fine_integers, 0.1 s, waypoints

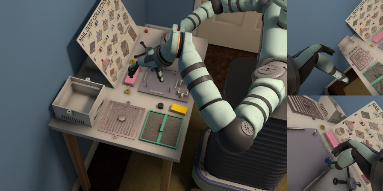R 533 -54 49, 3 4 -100, 91 40 5, 28, tips 12 19 105, 20 60 106, 5 59 106. L 468 309 377, 0 0 -100, -100 0 0, 81, tips 13 10 103, 18 -89 104, 3 -90 105. Base. Camera 287 992 1166, 17 -60 -78, -96 -28 1
53332,-5414,4907,17122,26265,872,2813,1238,1892,10469,1954,6000,10564,482,5928,10574,46819,30911,37669,22195,-22186,-8,8060,1269,1031,10332,1782,-8903,10426,344,-8952,10525,0,0,0

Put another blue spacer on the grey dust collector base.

53062,-5705,5912,17132,26266,827,2849,1198,1830,10466,1951,6008,10562,478,5933,10578,46821,30956,37662,22213,-22195,-5,8060,1269,1031,10332,1782,-8903,10426,344,-8952,10525,-17,8,3
